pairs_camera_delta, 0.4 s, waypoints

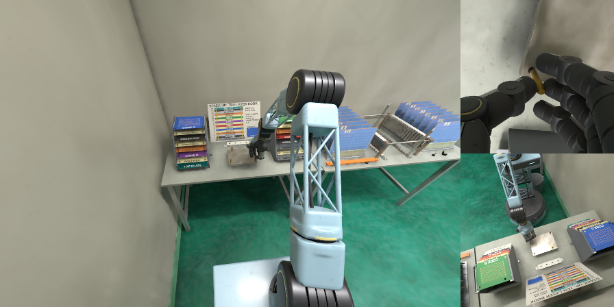R 177 11 1137, -8 59 80, -36 -77 53, 5, tips 0 -13 175, 30 7 176, 0 16 178, -30 7 176. Base. Head -6 43. Camera 877, 0 -73 -68

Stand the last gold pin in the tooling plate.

position x=+1 y=+7 z=+5 rotation rx=+0.0 ry=+0.0 rz=+0.1 grip=-5 thumb thumb_x=+0 thumb_y=+6 thumb_z=-3 index index_x=+0 index_y=+0 index_z=+0 middle middle_x=+0 middle_y=-8 middle_z=-3 ring ring_x=+0 ring_y=+0 ring_z=+0 | base forward=+0 left=+0 turn_left=+0.0 | head pan=+0.1 tilt=+0.0
